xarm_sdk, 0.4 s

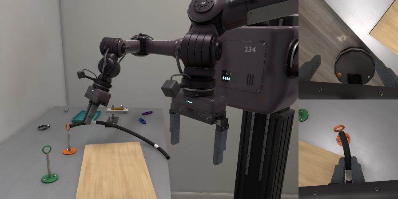R 511 -361 101, 45 -4 -89, -9 -100 0, 11. L 489 124 168, 0 0 -100, 0 -100 0, 110. Camera 884 448 407, -61 -75 -25, -77 63 1
right.set_servo_cartesian([511.0, -361.4, 100.7, -180.0, -27.1, -5.2])
right.set_gripper_position(89)
left.set_servo_cartesian([489.1, 123.8, 168.3, -179.9, 0.1, -0.1])
left.set_gripper_position(850)

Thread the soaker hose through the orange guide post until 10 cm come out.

right.set_servo_cartesian([517.7, -358.3, 99.1, -179.8, -27.8, -5.8])
right.set_gripper_position(58)
left.set_servo_cartesian([489.2, 123.9, 168.2, -180.0, 0.0, -0.1])
